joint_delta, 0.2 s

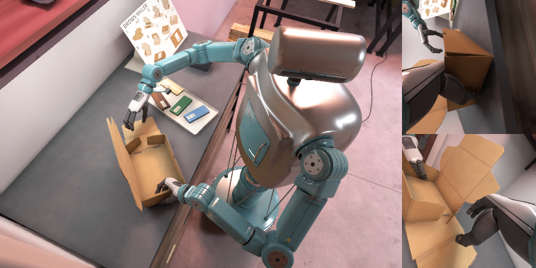R joints 42 52 -37 99 80 -44 -17, 549 -217 86, 19 30 -93, 71 61 34, 60, tips 15 10 124, 21 84 125, 4 84 125. L joints 34 34 -46 112 32 -52 -40, 515 101 23, 65 9 -76, -15 99 -1, 3, tips 15 -33 124, 21 -51 125, 6 -52 125. Torso joints 317. Base. Camera 499 443 957, -19 -52 -83, -96 26 5

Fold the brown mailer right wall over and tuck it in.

R503486491481462484605501t500500500i500500500m500500500 L487503497494483523492497t504468485i498522488m499509495 B500500500
